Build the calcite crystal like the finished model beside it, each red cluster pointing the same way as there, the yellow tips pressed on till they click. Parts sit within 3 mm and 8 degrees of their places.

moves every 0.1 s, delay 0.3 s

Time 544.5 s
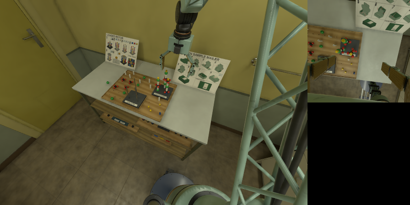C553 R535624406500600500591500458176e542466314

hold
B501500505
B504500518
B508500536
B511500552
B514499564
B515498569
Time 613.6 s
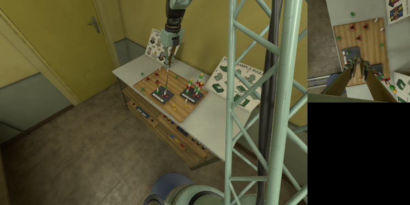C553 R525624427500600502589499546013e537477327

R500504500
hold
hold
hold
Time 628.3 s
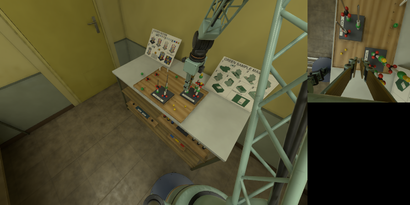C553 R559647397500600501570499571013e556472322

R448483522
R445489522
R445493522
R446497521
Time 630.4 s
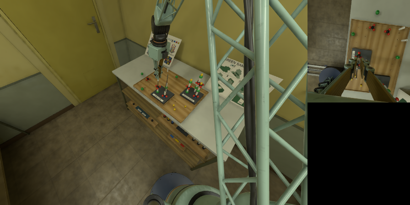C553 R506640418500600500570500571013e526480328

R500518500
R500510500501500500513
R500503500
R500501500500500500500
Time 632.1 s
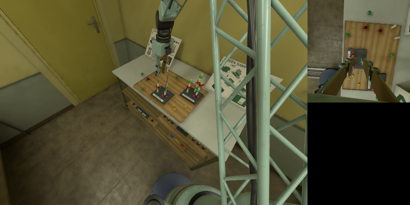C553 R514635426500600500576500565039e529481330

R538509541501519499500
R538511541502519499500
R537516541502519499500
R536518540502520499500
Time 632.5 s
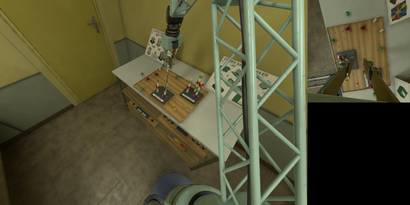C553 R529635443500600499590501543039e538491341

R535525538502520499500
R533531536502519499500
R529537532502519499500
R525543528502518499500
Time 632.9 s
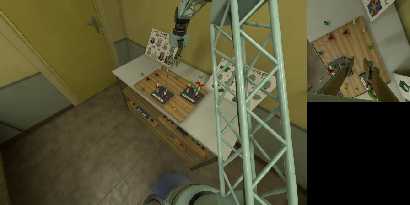C553 R544641459500600498599501517039e546504352

R519547521502514499500
R514548515502509500500
R508542508
R504534504502502499500
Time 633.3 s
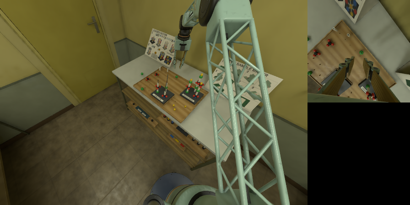C553 R555656471500600498600500491039e552523363

R500523501
R499513500
R500506499
hold
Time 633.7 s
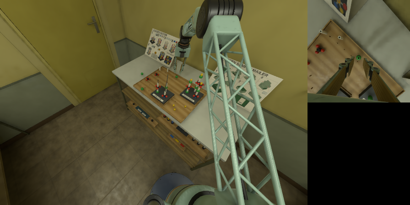C553 R558672474500600499599500485039e555535369

hold
hold
R500511500
R500522500
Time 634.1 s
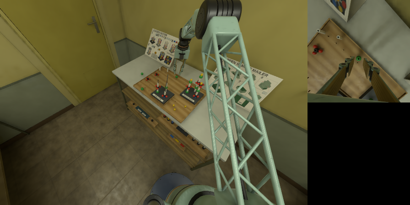C553 R558674474500600500599500485039e554536369

R500529500
R500525500
R500516501
R500511500
R500504500
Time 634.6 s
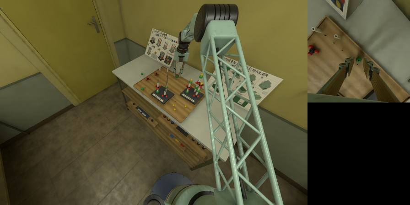C553 R558681474500600499599500485039e554540371

hold
hold
R500499500500500500483
hold
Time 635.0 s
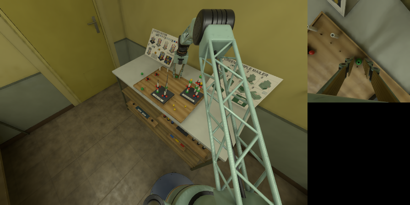C553 R558686474500600500599500485039e554543372

hold
hold
R500499500
R500490500
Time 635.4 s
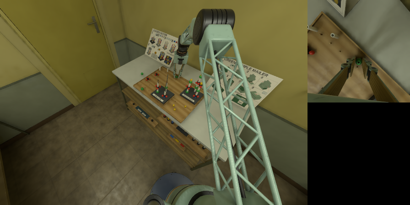C553 R558686474500600500599500485026e554543372

R500477500
R499461498
R498451495
R496445491
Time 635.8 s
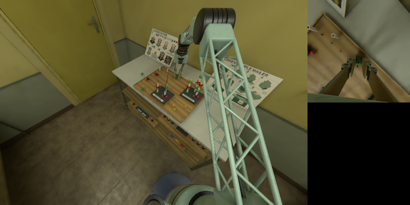C553 R558684474500600500599500485026e554542371

R493445486
R490449480
R487452475
R484456469
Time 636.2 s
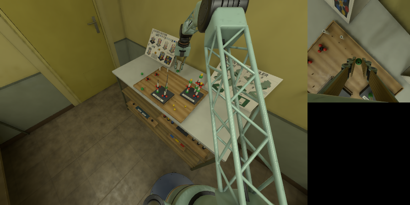C553 R557664472500600501599500485026e554529366

R482461463
R480467458
R478472455
R476478453
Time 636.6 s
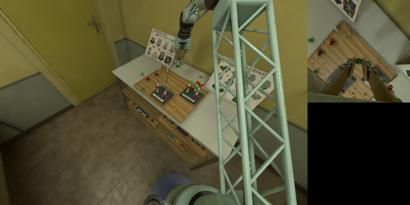C553 R551645461500600502599500485026e551510355

R475483451
R474488450
R475491449
R475495449
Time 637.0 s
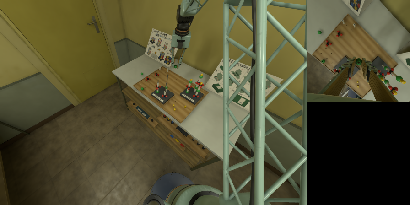C553 R542634443501600502599500485026e546491341

R474498449
R475501450
R477504454
R482508463
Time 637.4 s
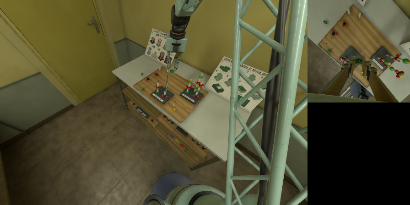C553 R531630422501600502599500485026e540477328

R486512473
R493513486498500501500
R497511495
R500506499
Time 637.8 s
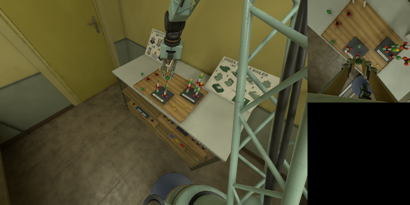C553 R523632405501600501599499485026e535469318

hold
hold
hold
R499505500
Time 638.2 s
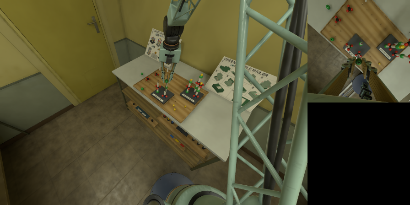C553 R522636403500600500599500485026e534470318

R499509500
R500512500
R500513500
R500520500
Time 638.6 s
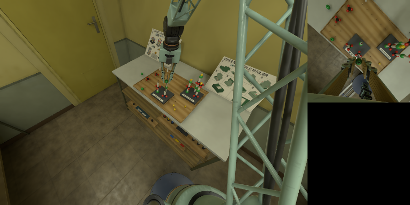C553 R521637403500600500599500485026e534470319

R500528500
R500535500
R500537500
R500533501
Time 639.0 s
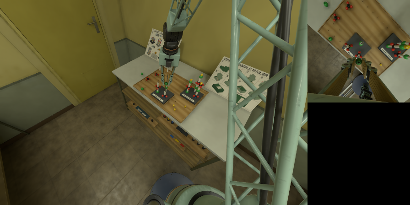C553 R521644403500600499599500485026e534473322

R500525500
R500514500
R500508500501500500514
R500503500
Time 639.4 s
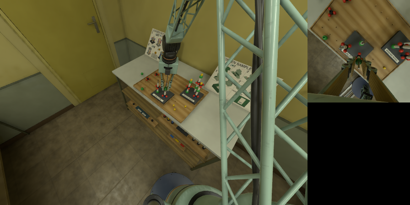C553 R521658403500600499599500485026e533480330

hold
hold
hold
hold
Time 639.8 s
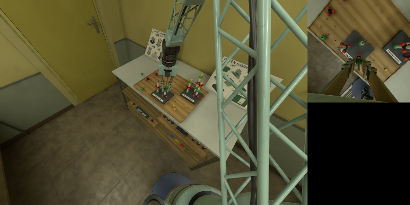C553 R521661403500600500599500485025e532482332

hold
hold
hold
hold
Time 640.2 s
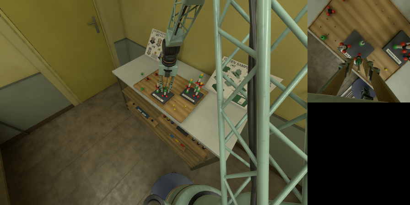C553 R521661403500600500599500485040e532482332

R500489500
R500476500
R499459502
R499450506499500500520
R497446513
R496449522499501500500
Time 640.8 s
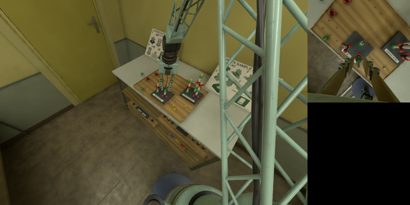C553 R521654403500600501599500485040e533480330

R493462536499502500500
R492475547499502500500
R490491555500502500500
R489500558500502500500
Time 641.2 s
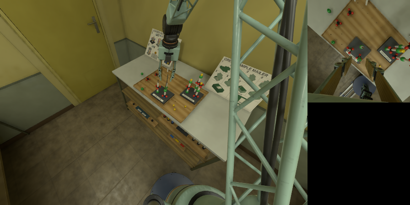C553 R520633410500600500599500484060e534472321

R489505558501502500500
R489509559
R490511558502502500500
R490515558
